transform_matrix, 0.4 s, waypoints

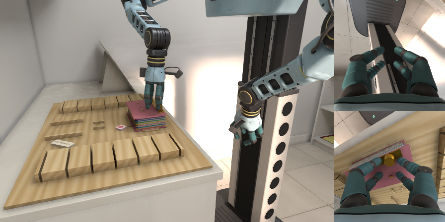R 352 -83 883, 7 -5 -100, 56 83 0, 31, tips 19 -24 131, 19 24 131, -19 23 131, -19 -23 131. L 74 86 760, -31 -35 -88, 22 -93 29, 19, tips 19 18 131, 19 -18 131, -19 -18 131, -19 18 131. Base. Camera 666 633 1140, -43 -84 -34, -89 46 -2
right matrix: -0.828 0.557 0.070 0.352 0.555 0.831 -0.046 -0.083 -0.083 0.001 -0.997 0.883; gripper: 0.031; thumb: 0.019 -0.024 0.131; index: 0.019 0.024 0.131; middle: -0.019 0.023 0.131; ring: -0.019 -0.023 0.131
left matrix: 0.924 0.222 -0.310 0.074 0.105 -0.930 -0.351 0.086 -0.366 0.292 -0.883 0.760; gripper: 0.019; thumb: 0.019 0.018 0.131; index: 0.019 -0.018 0.131; middle: -0.019 -0.018 0.131; ring: -0.019 0.018 0.131
base: 0.000 0.000 0.000

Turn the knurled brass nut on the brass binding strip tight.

right matrix: -0.786 0.615 0.066 0.352 0.613 0.789 -0.051 -0.084 -0.083 0.000 -0.997 0.883; gripper: 0.021; thumb: 0.019 -0.018 0.130; index: 0.019 0.020 0.131; middle: -0.019 0.019 0.131; ring: -0.019 -0.018 0.131
left matrix: 0.924 0.222 -0.310 0.073 0.106 -0.931 -0.351 0.086 -0.366 0.291 -0.884 0.761; gripper: 0.020; index: 0.019 -0.018 0.130; middle: -0.019 -0.018 0.130; ring: -0.019 0.018 0.130
